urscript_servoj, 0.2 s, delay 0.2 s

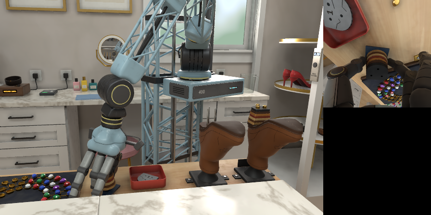R joints 38 49 -32 112 37 26 -42, 312 -572 36, -10 -12 -99, 63 -77 3, 55, tips 0 -42 176, 30 114 165, 0 37 178, -30 114 165. Torso joints 519. Camera 987 -836 436, -80 56 -24, 57 82 1
servoj([0.6564, 0.8541, -0.5555, 1.9494, 0.6477, 0.4472, -0.7374])
rq_move(163)
set_thumb([0.000, -0.042, 0.176])
set_index([0.030, 0.114, 0.165])
set_middle([0.000, 0.037, 0.178])
set_ring([-0.030, 0.114, 0.165])
set_torso([0.519])

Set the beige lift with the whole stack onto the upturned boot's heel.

servoj([0.6385, 0.8418, -0.5797, 1.9542, 0.6526, 0.4650, -0.7433])
rq_move(188)
set_thumb([0.000, -0.032, 0.174])
set_index([0.030, 0.102, 0.174])
set_middle([0.000, 0.021, 0.175])
set_ring([-0.030, 0.101, 0.174])
